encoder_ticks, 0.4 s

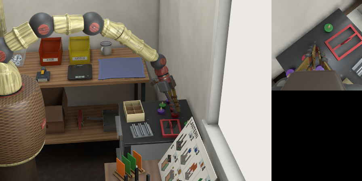R joints -25 64 20 48 -29 36 70, 831 286 44, 36 -15 -92, -40 -92 -1, 9. Torso joints 414. Camera 864 -1671 1255, -11 86 -49, 99 12 0
1764,2775,2274,2590,1716,2457,2849,9,414

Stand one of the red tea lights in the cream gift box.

1739,2667,2319,2667,1684,2483,2975,9,414
